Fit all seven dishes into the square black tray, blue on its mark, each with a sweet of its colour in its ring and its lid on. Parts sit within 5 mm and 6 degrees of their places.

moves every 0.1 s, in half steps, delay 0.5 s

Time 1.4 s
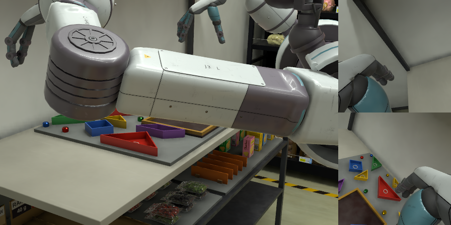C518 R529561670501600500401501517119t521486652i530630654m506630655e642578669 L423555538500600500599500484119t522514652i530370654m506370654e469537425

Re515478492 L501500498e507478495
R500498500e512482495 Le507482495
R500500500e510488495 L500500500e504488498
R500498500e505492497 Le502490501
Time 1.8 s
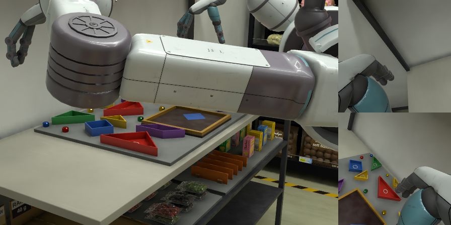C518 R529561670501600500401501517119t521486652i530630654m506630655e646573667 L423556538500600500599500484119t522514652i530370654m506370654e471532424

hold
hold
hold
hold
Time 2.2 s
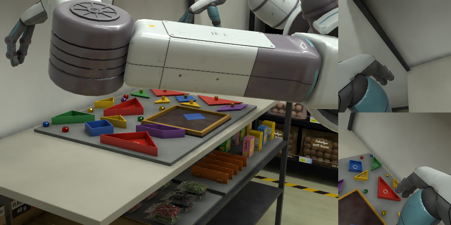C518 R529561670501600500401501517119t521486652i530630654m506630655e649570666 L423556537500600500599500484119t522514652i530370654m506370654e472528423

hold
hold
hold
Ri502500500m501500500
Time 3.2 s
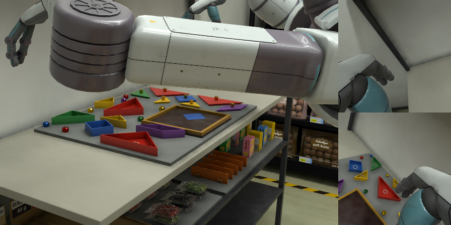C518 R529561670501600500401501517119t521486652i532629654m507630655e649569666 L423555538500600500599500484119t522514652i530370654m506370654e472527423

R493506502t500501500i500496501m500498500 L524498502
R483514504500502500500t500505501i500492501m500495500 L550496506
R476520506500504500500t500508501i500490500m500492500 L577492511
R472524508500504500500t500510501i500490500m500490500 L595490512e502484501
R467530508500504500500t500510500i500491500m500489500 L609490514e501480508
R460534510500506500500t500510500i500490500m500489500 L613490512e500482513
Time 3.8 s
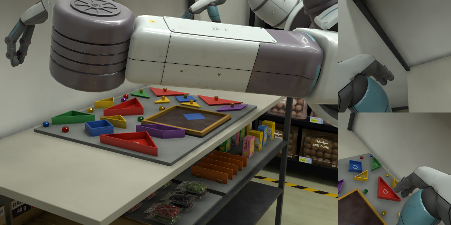C518 R529561670501600500401501517119t521487652i533628654m509630654e649569666 L425555538500600500599500484119t522514652i530370654m506370654e472527423

R457538510502508501500t500510500i500490500m500490500 L612496514e497486519
R454540511502508501500t500510500i500489500m500490500 L605504513e500470521
R453544512499506502500t500511500i500489500m500489500 L586512510e504458514
R450540512500506503500t500511500i500489500m500489500 L564512508e505462510
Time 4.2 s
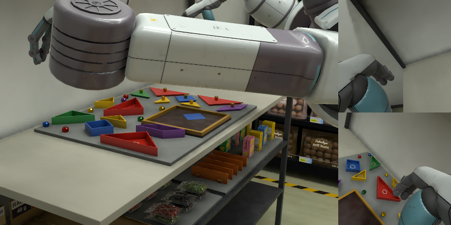C518 R523566672501600500402501519097t522498653i533615655m509618654e647567667 L442554540499600501599501484119t522514652i530370654m506370654e472525422

R451540511502506501500t500511500i500490500m500489500 L535508506
R453542509502508501500t500510500i501490500m500489500
R451542511500508500500t500509500i500489500m500489500 L500500500500500497500
R451542511500508500500t500509500i500489500m500490500
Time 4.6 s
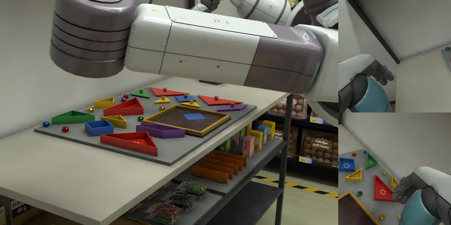C518 R514574674501600500403501524071t522511653i533600655m509604654e644564669 L463554542499600500599501484119t522514652i530370654m506370654e472520425

R451540511502506501500t500510500i500489500m500490500
R453540512500506503500t500510500i500495500m500489500
R453540512500506503500t500510500i500495500m500495500
R453542512502508501500t500504500m500495500
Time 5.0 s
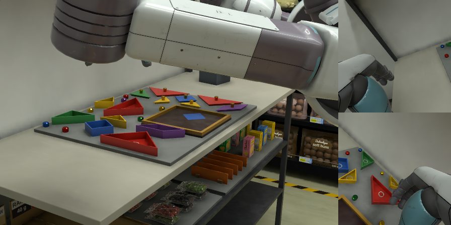C518 R504582677501600500404501529044t522524653i534587655m509590655e639559671 L468555543500600500599500484119t522514652i530370654m506370654e472518426

R454542511502508501500t500504500
R451542511502508501500t500502499i500498499m500498499
R451540511499506502500t500506499i500497499m500497499
R453540512500506500500t500502500i500501500m501500500
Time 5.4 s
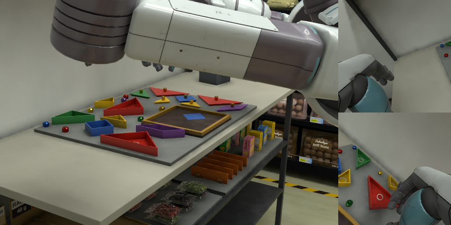C518 R495590679501600500406501533021t522536653i534577655m509578655e633554674 L468555543500600500599500484119t522514652i530370654m506370654e472518426

R453542512500506500500
R453542512502508501500m500501500
R451540511500508503500
R451540511502508501500
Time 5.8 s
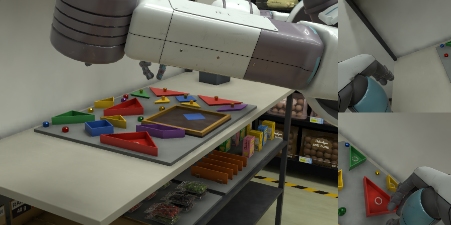C518 R485599682501600500407501538013t522540653i534574654m509575654e624547676 L468555543500600500599500484119t522514652i530370654m506370654e472518426

R451538511502506501500e441472502
R450536512502506501500e439476501
R450534512500506500500e441480502
R450526512500506500500
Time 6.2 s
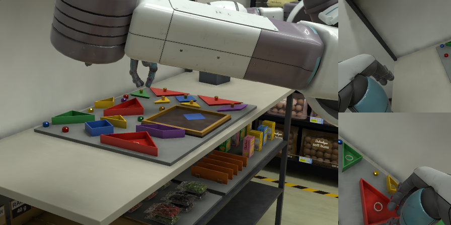C518 R476607684501600500410501543013t522541653i534575655m509575654e614540677 L468555543500600500599500484119t522514652i530370654m506370654e472518426

R455520509502506501500
R462516510502506501500
R469512508
R475510508
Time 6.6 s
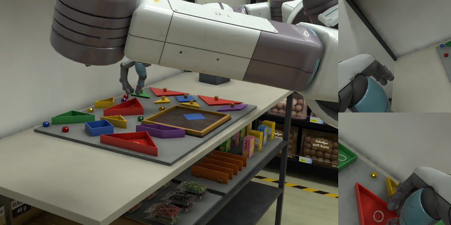C518 R466615687501600500411501546013t522541653i534575655m509575654e602535678 L468555543500600500599500484119t522514652i530370654m506370654e472518426

R486504504502502501500 L500500500
R494500500
hold
hold
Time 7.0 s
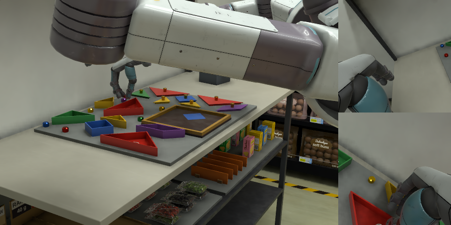C518 R458619689501600500413501549014t522541653i534575655m509575654e591531677 L468555543500600500599500484119t522514652i530370654m506370654e472518426

R502510501
R502520501
R502530501
R500532500
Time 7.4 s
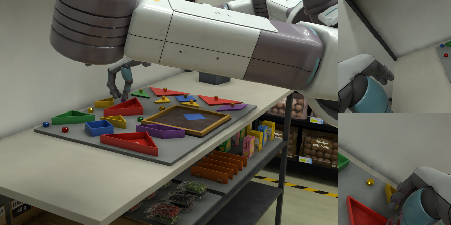C518 R456619689501600501414501550014t522541653i534575655m509575654e589531676 L468555543500600500599500484119t522514652i530370654m506370654e472518426

R500532500
R500526500
R500516500
hold
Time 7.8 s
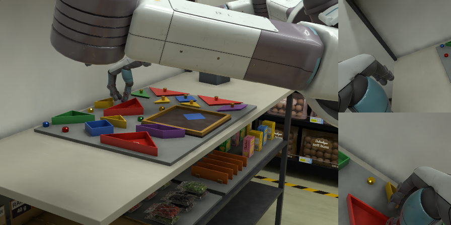C518 R456622689501600501414501550014t522541653i534575655m509575654e588531676 L468555543500600500599500484119t522514652i530370654m506370654e472518426

hold
hold
Rt500504500i500497500m500498500
Rt500505500i500495500m500496500
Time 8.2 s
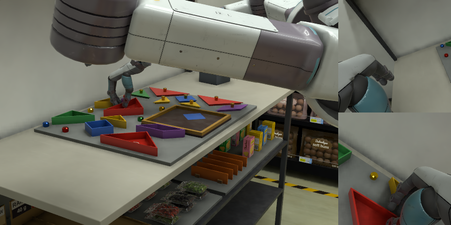C518 R456628689501600501414501550013t522541653i534575655m509575654e587532676 L468555543500600500599500484119t522514652i530370654m506370654e472518426

Rt500505500i500495500
Rt500499500i500495500m500496501
Ri500495500m500496500
Ri500499500m500495500
Rt500502500i500499500m500499500
Rt500509498i499497499m500498499
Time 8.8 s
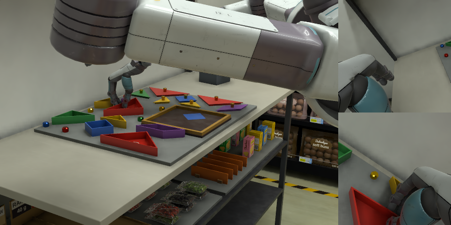C518 R456628689501600501414500550007t522544653i534572655m509572654e587532676 L468555543500600500599500484119t522514652i530370654m506370654e472518426

R500488500t501518495i498492497m499494497
R500468500t502524491i498488495m499490494
R505442497t503523491i498488495m499489494
R516422493t503523491i497488495
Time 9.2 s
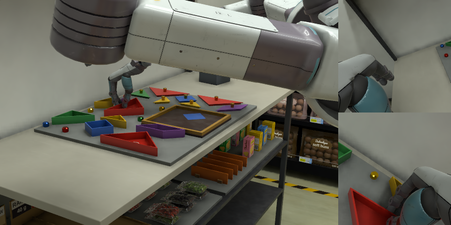C518 R456628689501600501414500550004t522542653i534568655m509567654e587532676 L468555543500600500599500484119t522514652i530370654m506370654e472518426

R540418481498500499500
R566434469
R588462459
R597484454
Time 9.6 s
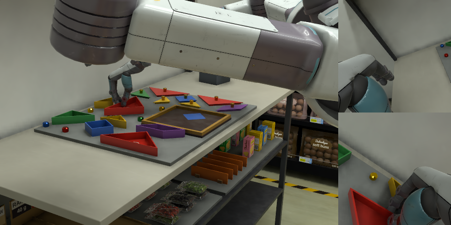C518 R456624689501600501414500550000t522548653i534566654m509566654e589531676 L468555543500600500599500484119t522514652i530370654m506370654e472518426

R600496451498502496500
R601502449
R596512453e591560489
R587530456
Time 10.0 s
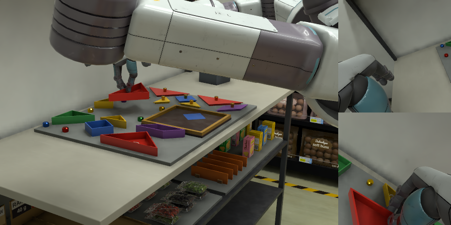C518 R465610685501600500414501550000t521548652i533566654m509566653e604535678 L468555543500600500599500484119t522514652i530370654m506370654e472518426

R567546468
R538554480
R514544493
R501524498
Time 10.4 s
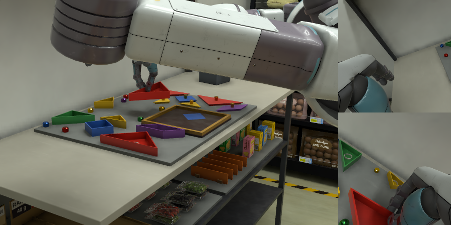C518 R485608675502600500414501551000t521548652i533566654m509566653e624548676 L468555543500600500599500484119t522514652i530370654m506370654e472518426

R498506499498500499500
hold
hold
R500506500499500502500
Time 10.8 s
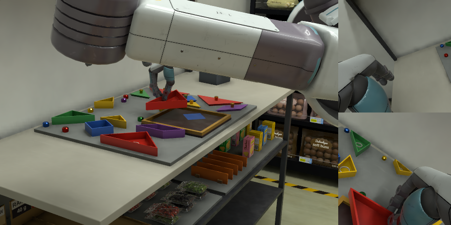C518 R496617669502600500414502551000t521548652i533566654m509566653e632553674 L468555543500600500599500484119t522514652i530370654m506370654e472518426

R499514502499498504500
R500522500
R502526501
R500522500
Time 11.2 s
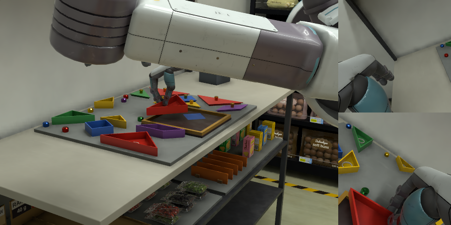C518 R496619669503600499414503551000t521548652i533566654m509566653e632553674 L468555543500600500599500484119t522514652i530370654m506370654e472518426

R499516502
R497510500
hold
R498502499
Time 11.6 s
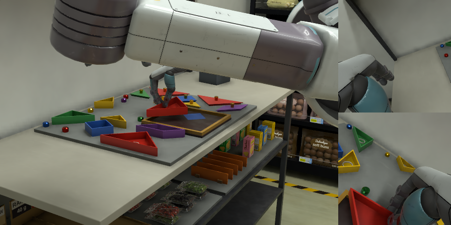C518 R496622669501600499414501550000t521548652i533566654m509566653e633554674 L468555543500600500599500484119t522514652i530370654m506370654e472518426

R500500500
hold
hold
R500500500t501511496i499494498m499495498
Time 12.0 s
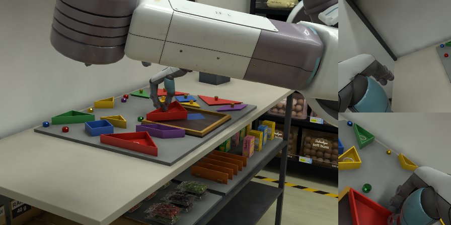C518 R496625669501600499414501550000t521548652i533566654m509566653e632553674 L468555543500600500599500484119t522514652i530370654m506370654e472518426

Rt501500500i500499500m500499500
Rt500499500i500501500m500501500
hold
Rt500500499i500501500m500501500
Ri500501500m500501500
Rt500496500i500505500m500506500
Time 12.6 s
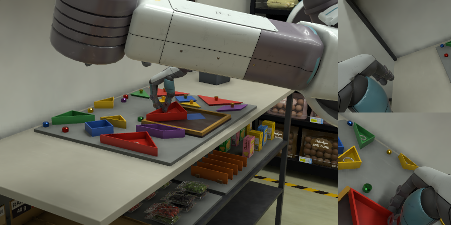C518 R496625669501600499414501550000t521548653i533567654m509567654e632553674 L468555543500600500599500484119t522514652i530370654m506370654e472518426

Rt500494501i500506500m500507500
Rt500495501
Rt500498500i501503500
R498490499500502500500
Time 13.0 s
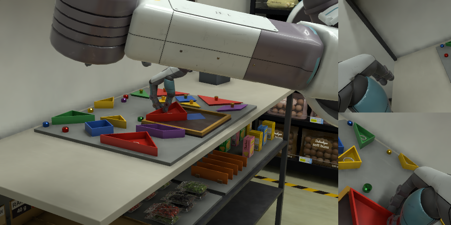C518 R496625669501600499414501550002t522546652i533568655m509568654e632553674 L468555543500600500599500484119t522514652i530370654m506370654e472518426

R495470496
R482452487500508500500
R460446473500516500500
R434456460502520501500
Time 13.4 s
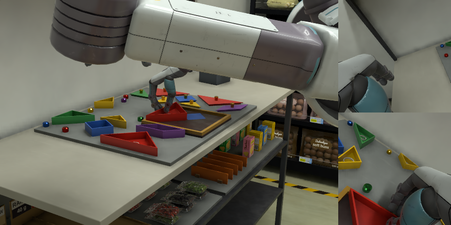C518 R496625669501600499414501550013t521541653i533574655m509575654e632553674 L468555543500600500599500484119t522514652i530370654m506370654e472518426

R418476448503524500500
R409492443501524498500
R406498441501526498500e350412501
R407500442501526498500
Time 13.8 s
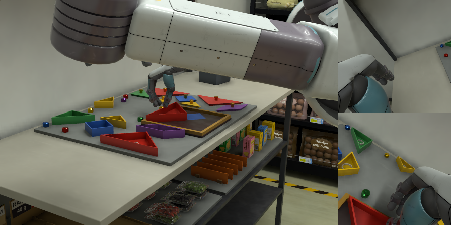C518 R492617667501600499417501555014t522541653i534575655m509575654e628551675 L468555543500600500599500484119t522514652i530370654m506370654e472518426

R409500441501526498500
R409500441502524501500
R409504441502524501500
R412514443503524500500e363474451
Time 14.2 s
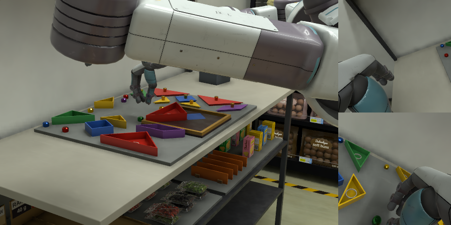C518 R475614656501600499427501568014t522541653i534575655m509575654e601533678 L468555543500600500599500484119t522514652i530370654m506370654e472518426

R415522449501524498500e370488446
R430530456500520500500
R445528466502516501500
R467520477502510501500
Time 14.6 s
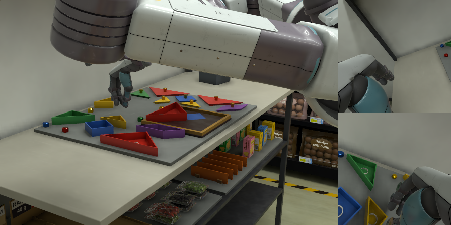C518 R457615645501600500440501580014t522541653i534575655m509575654e571521671 L468555543500600500599500484119t522514652i530370654m506370654e472518426

hold
R498502499
hold
hold
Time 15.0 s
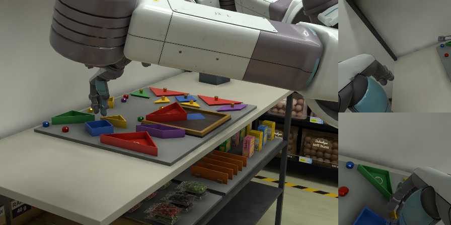C518 R441620636501600500453500588014t522541653i534575655m509575654e549520662 L467555543500600500599500484119t522514652i530370654m506370654e472518426

R500508500
R500514497
R500522497
R498524499499500502500
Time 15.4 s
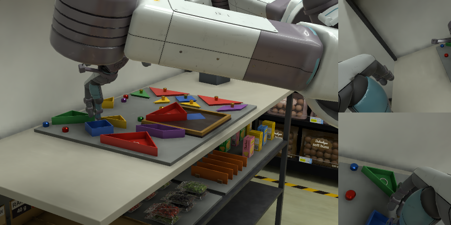C518 R440621634501600501454500589014t522541653i534575655m509575654e545520660 L468555543500600500599500484119t522514652i530370654m506370654e472518426

R500524500
R500520500
R500512500
hold
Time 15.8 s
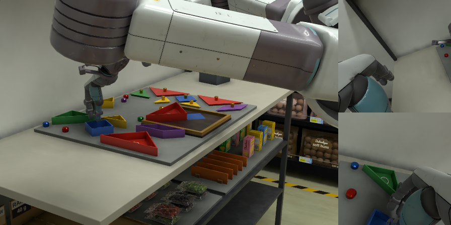C518 R440624634501600501454500589014t522541653i534575655m509575654e545521660 L468555543500600500599500484119t522514652i530370654m506370654e472518426

hold
hold
Rt500503500i500497500m500497500
Rt500504500i500495500m500496500
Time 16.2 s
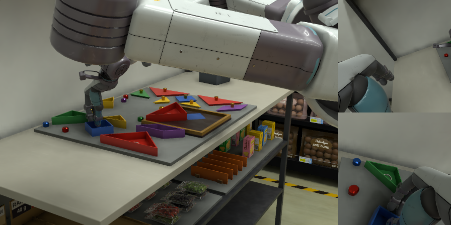C518 R440628634501600500454500589014t522541653i534575655m509575654e544522660 L468555543500600500599500484119t522514652i530370654m506370654e472518426

Ri500495500m500496500
Rt500503500i500495500m500496500
Rt500503500i500495500m500496500
Rt500503500i500495500m500496500
Rt500503500m500496500
Rt500502499i499498499m500500499
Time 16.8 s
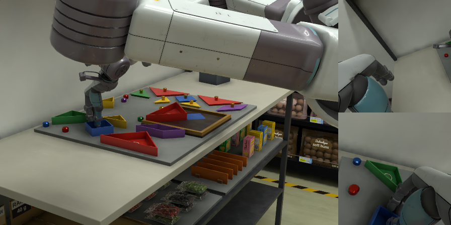C518 R440628634501600500454500589008t522544653i534572655m509572654e544522660 L468555543500600500599500484119t522514652i530370654m506370654e472518426

Rt501508497i498496498m500498498
Rt501514495i498493497m499495497
R502488501
R502464501m499494497
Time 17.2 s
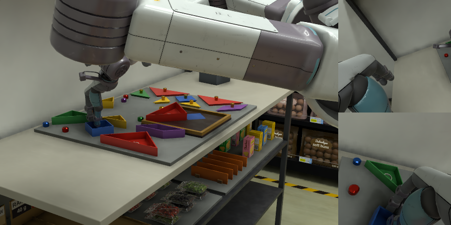C518 R440628634500600500454500589001t522546653i534567655m509568654e544522660 L468555543500600500599500484119t522514652i530370654m506370654e472518426

R512438508500502500500
R530420515500504500500m500494498
R556426527500506500500
R581448540500506500500e590496543
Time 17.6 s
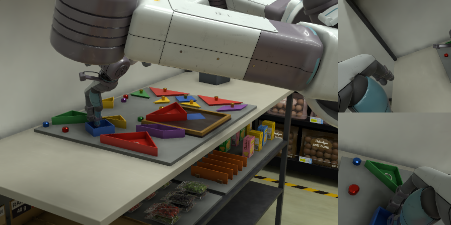C518 R440628634501600500454500589000t521548652i533566655m509567654e544522660 L468555543500600500599500484119t522514652i530370654m506370654e472518426

R601478552501508498500e603518549
R608494555501508498500
R609502554500508497500
R608500552498508499500
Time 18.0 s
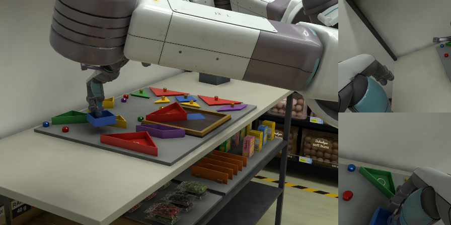C518 R443615636500600500456500590000t521548652i534566655m509567654e553517663 L468555543500600500599500484119t522514652i530370654m506370654e472518426

R606500554500508500500
R606502554501508498500
R606502554501508498500
R606502554501508498500
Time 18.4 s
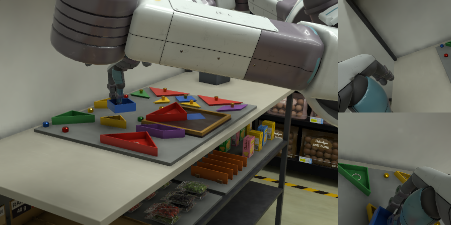C518 R463610646500600501461499592000t521548652i533566654m509567654e575521672 L468555543500600500599500484119t522514652i530370654m506370654e472518426

R606502554501508498500
R606504554500508497500
R605508553498508499500e627592477
R602518550500508500500
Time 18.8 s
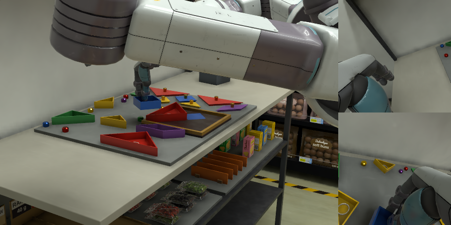C518 R485610656500600501466499594000t521548652i533566654m509567654e601532677 L468555543500600500599500484119t522514652i530370654m506370654e472518426

R589524544501506498500
R568524534501506498500
R541518522
R518510510
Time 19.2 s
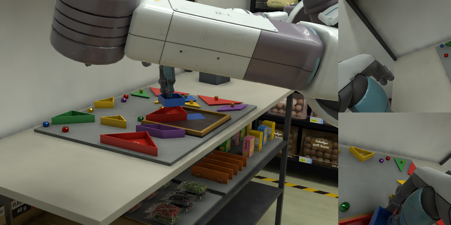C518 R506611667501600501471499596000t521548652i533566654m509567654e628551675 L468555543500600500599500484119t522514652i530370654m506370654e472518426

hold
hold
R500500500
R500502500
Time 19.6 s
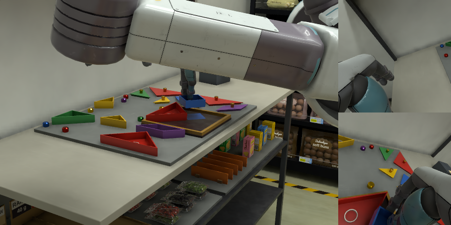C518 R523615675500600501475499597000t521548652i533566654m509567654e645563669 L468555543500600500599500484119t522514652i530370654m506370654e472518426

R500508500501504498500
R500516500501508498500
R498522499
R498522499
